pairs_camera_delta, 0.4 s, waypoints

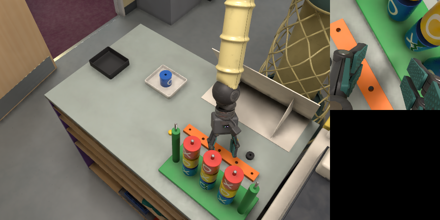R 203 143 1043, 5 87 49, -100 6 -2, 63. Camera 1045, -3 -57 -82

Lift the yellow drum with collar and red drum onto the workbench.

position x=-9 y=+7 z=-43 rotation rx=-18.7 ry=+16.0 rz=+30.4
